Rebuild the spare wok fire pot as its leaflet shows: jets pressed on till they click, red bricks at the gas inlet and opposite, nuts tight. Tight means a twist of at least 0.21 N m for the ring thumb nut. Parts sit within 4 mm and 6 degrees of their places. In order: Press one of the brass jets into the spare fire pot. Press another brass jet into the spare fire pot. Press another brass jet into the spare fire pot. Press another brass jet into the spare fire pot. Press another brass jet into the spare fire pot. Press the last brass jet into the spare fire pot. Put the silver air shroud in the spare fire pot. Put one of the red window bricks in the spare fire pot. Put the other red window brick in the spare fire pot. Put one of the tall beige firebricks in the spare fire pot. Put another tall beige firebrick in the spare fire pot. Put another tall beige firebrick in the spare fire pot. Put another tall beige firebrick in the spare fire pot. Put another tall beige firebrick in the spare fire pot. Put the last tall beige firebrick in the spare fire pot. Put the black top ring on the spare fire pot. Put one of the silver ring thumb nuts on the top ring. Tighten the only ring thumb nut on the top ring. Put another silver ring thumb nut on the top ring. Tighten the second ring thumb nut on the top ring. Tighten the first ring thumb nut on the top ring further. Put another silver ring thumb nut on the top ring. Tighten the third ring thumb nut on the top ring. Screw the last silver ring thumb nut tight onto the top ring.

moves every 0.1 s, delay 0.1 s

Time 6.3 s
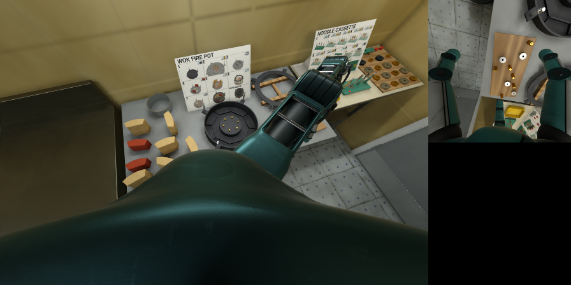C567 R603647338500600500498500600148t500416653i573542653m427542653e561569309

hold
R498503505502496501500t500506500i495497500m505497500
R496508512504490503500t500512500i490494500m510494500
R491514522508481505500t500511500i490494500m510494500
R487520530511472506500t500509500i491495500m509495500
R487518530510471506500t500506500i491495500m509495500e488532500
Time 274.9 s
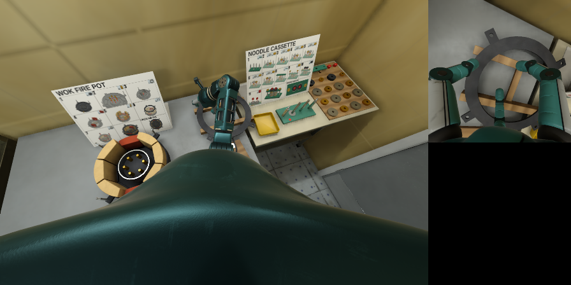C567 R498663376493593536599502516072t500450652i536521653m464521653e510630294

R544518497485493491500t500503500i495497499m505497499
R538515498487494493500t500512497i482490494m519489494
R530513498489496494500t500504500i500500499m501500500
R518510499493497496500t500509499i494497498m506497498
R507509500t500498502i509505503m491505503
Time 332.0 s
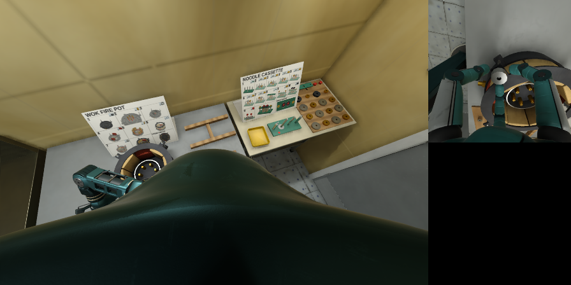C567 R392694258500600501490499599042t500470652i525514652m475515652e455629258

R500499500500444499500t500502500i499499500m502499500
R500499499500468499500t500508500i494496500m507496500
R501499499500498499500t500512500i491495500m510494500
R501500500500530500500t500512500i491495500m510494500
R501500501500551501500t500505500i493496500m504498500
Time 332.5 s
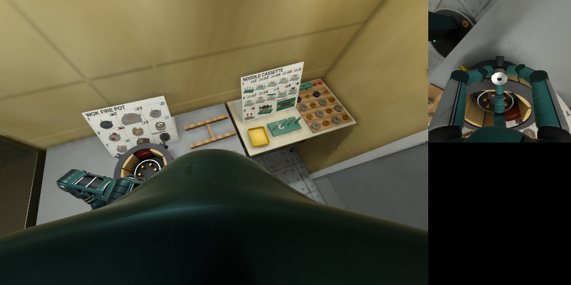C567 R392694258501600501441500581027t500479653i519511652m481511653e442617258

R501500501500560500500t500509495i490494495m512493493
R501501501500562500500t500519488i477487484m525486483
R501501501500563500500t500529481i467481472m535480471
R501500501500562501500i468482474
R502499500500562501500t500527484i469482476m534481473
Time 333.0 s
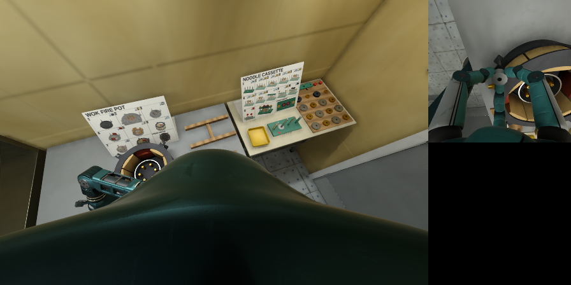C567 R392695258502600500542499591021t500481651i516509651m483510652e460632257

R502499500500562501500t500526484
R502499500500560501500
R502499500501556501500t500523487i473484480m530483478
R501499499501535501500t500510496i488493494m514492493
R501499499501507501500t500499500i500500501m501500500
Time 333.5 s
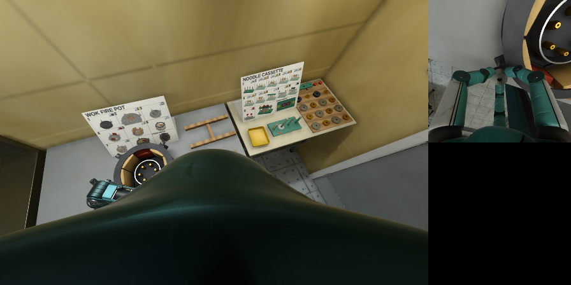C567 R392695258501600499599499511022t500481651i516509651m483510652e474640250

R501499500500478501500t500499500i501500500m499500500
R501500500500457500500t500499500m499501500
R501500500500445500500t500499499i501501499m499501499
R500500500500441500500t500497499i504502499m496502499
R499499501500439500500t500493499i508504500m493504500
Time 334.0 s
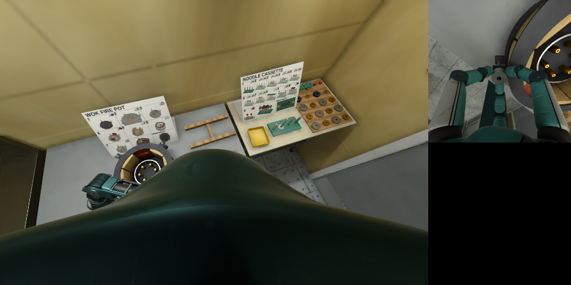C567 R392695258501600500576499565028t500477652i519511651m481511652e470638253

R499499501499438500500t500493501i507504501
R499499501499438500500t500496501i504502501
R499500500499438500500
R499500500500439500500
R500499500500439499500
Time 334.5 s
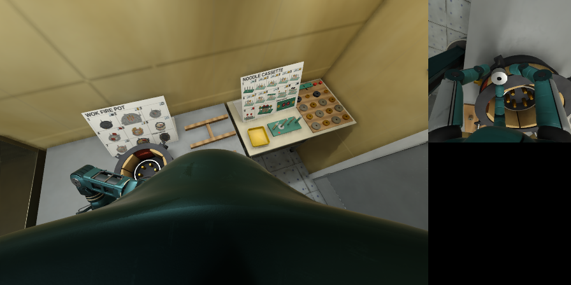C567 R392695258500600500477500597042t500470652i525515652m474515652e453627259

R500498499500457499500t500506500i496498500m505497500
R500498499500486499500t500511500i491495500m510494500
R500500500501518500500t500512500i491495500m510494500
R500500501501544500500t500511500i490494500m510494500
R501501501500558501500t500506497i494496497m508495496
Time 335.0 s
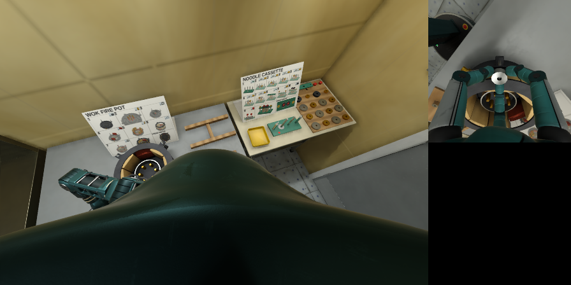C567 R392694258501600500443500582027t500479653i519511652m481511653e443618259

R500501501500562501500t500517490i481489487m522488486
R500501501500563500500t500527482i469482475m532481474
R500500501500563500500t500528482i467481473m533481473
R500499501500562501500i467481474
R500499501501562502500
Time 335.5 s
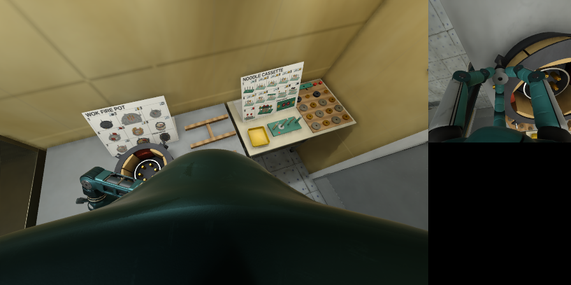C567 R392695258502600500553499585021t500482651i517510651m484509652e463634257

R501499501501562501500
R501499501500559501500
R501499501500547502500
R501499501501526502500
hold
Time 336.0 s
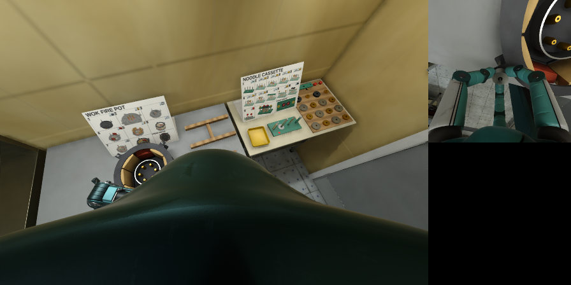C567 R392695258500600499600500506021t500482651i517510651m484509652e474640250

hold
hold
R501499501500495500500t500515492i480488488m520489488
R501499501500487500500t500501499i498499499m502499499
R501499501500470500500t500499500i501500500m499500500
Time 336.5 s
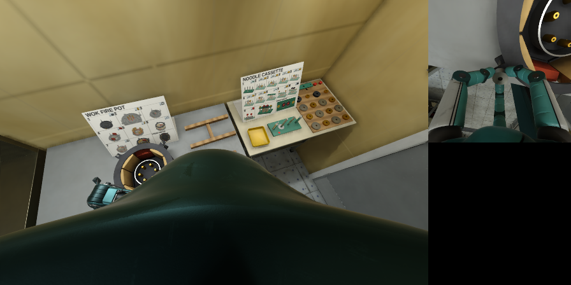C567 R392695258500600499600500508022t500481651i518510651m483510652e475640250

R501499501500454500500t500499500m499500500
R501500501500444500500t500499500i501501500m499501500
R500500501500440500500t500499500i502501500m499501500
R499500501499438500500t500493500i506504500m493504500
R499499501499438500500t500492500
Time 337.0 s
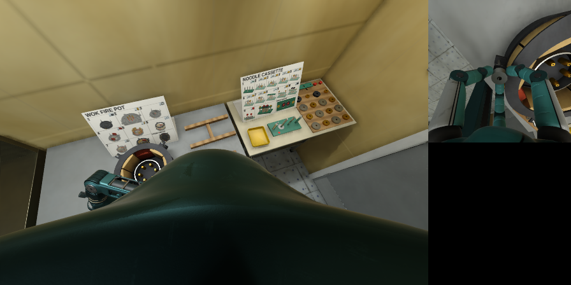C567 R392695258501600501557499582029t500477652i520512652m481511652e467636254

R499499500499438500500t500494500
R499499500500438500500
R499499500500439500500m499501500
R500499500500441499500t500501500m501499500
R501499499500463499500t500506500i495497500m506497500
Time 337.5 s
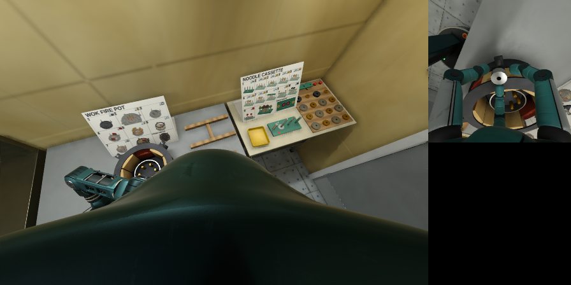C567 R392695258500600500453499588042t500470652i525515652m475515652e448623259

R500499499500492499500t500511500i491495500m510494500
R500500500500524500500t500511500i491495500m510494500
R500500501500547500500t500511500i490495500m509495500
R501500501500559500500t500502498i497498498m505497497
R501501500500562500500t500514492i483490490m519489488
